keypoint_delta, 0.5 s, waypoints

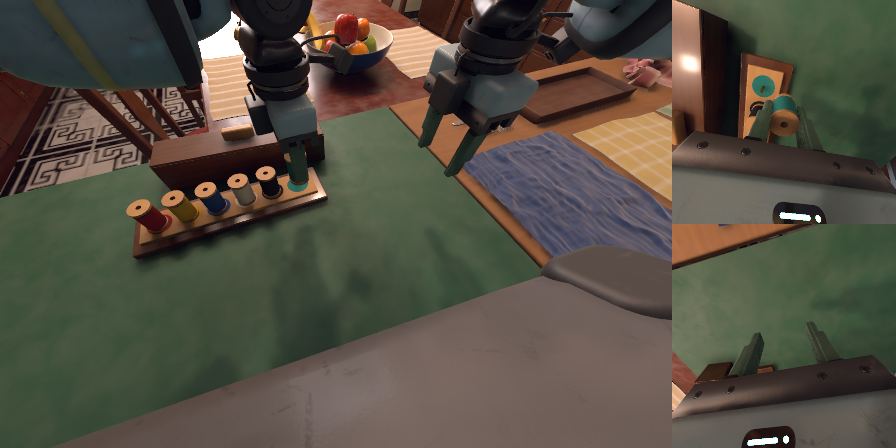R 159 230 278, -1 100 0, 37 0 -93, 60. L -64 255 275, 0 100 -1, 38 -1 -93, 31. Base. Camera 1137, 0 84 54, 100 0 0

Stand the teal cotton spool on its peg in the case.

L487504528489501530512500475 B500500500
